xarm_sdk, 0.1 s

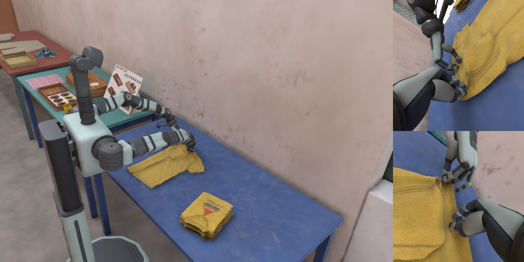R 651 81 13, 0 11 -99, 73 68 8, 8, tips 13 31 103, 17 51 105, 3 51 105, -11 46 103. L 638 188 31, 7 -1 -100, -32 95 -3, 0, tips 13 -36 104, 19 -42 106, 3 -40 106, -11 -77 102. Base. Camera -253 -1327 1151, 48 71 -51, 83 -55 2
right.set_servo_cartesian([650.7, 80.8, 13.4, 175.4, -4.5, 133.1])
right.set_gripper_position(85)
right.move_thumb(13.1, 30.6, 103.5)
right.move_index(17.3, 51.2, 105.4)
right.move_middle(3.1, 51.5, 104.8)
right.move_ring(-10.5, 46.5, 102.6)
left.set_servo_cartesian([637.7, 188.0, 31.4, -178.4, 3.6, -161.5])
left.set_gripper_position(0)
left.move_thumb(12.5, -35.6, 104.0)
left.move_index(18.8, -42.5, 105.6)
left.move_middle(2.5, -40.2, 105.7)
left.move_ring(-10.8, -77.1, 102.2)
base.move(0.0, 0.0, 0.0)

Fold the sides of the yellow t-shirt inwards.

right.set_servo_cartesian([650.6, 80.3, 12.2, 175.5, -4.5, 133.1])
right.set_gripper_position(102)
right.move_thumb(12.5, 29.0, 103.8)
right.move_index(17.3, 51.1, 105.4)
right.move_middle(3.1, 51.3, 104.8)
right.move_ring(-10.5, 47.0, 102.5)
left.set_servo_cartesian([638.4, 190.6, 31.1, -178.2, 3.0, -163.0])
left.move_thumb(19.2, -73.3, 77.6)
left.move_index(14.5, -22.0, 94.2)
left.move_middle(5.3, -26.8, 97.2)
left.move_ring(-10.8, -76.7, 102.3)
base.move(0.2, 0.1, 0.0)
